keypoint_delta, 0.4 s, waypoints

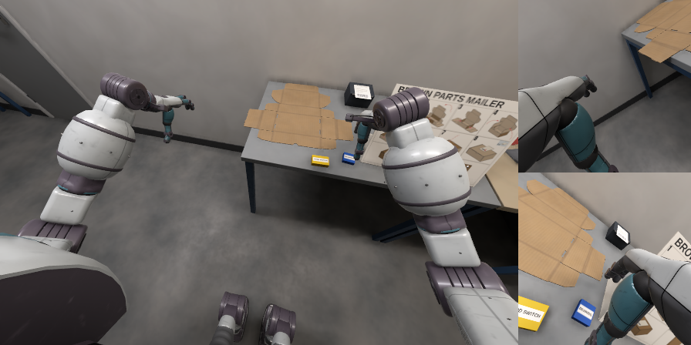R 379 490 456, 11 99 -4, 35 0 94, 119, tips 21 -15 150, 30 125 155, 6 128 154. L -331 510 565, 0 100 0, -23 0 -97, 119, tips 21 45 130, 30 -160 130, 6 -160 131. Base. Camera 1380, 0 84 54, 100 0 0

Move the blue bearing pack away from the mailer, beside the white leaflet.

R500560500506500515494500485t500510503i500491500m500488500 L499501499499500501499500501t500500500i500500500m500500501 B500500500
